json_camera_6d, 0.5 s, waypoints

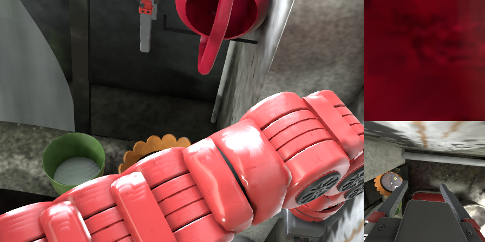R 140 172 671, -9 58 81, -12 80 -58, 80. L -63 -178 898, -9 58 81, -12 80 -59, 80. Camera 1271, 9 -58 -81
{"right": {"position": [0.140, 0.172, 0.671], "rotation": [0.989, 0.149, 0.003, -0.119, 0.803, -0.584], "gripper": 0.080}, "left": {"position": [-0.063, -0.178, 0.898], "rotation": [0.989, 0.148, 0.005, -0.117, 0.802, -0.585], "gripper": 0.080}}

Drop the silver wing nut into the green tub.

{"right": {"position": [0.138, 0.182, 0.685], "rotation": [0.989, 0.149, 0.003, -0.119, 0.803, -0.584], "gripper": 0.080}, "left": {"position": [-0.065, -0.167, 0.911], "rotation": [0.989, 0.148, 0.005, -0.117, 0.802, -0.585], "gripper": 0.080}}
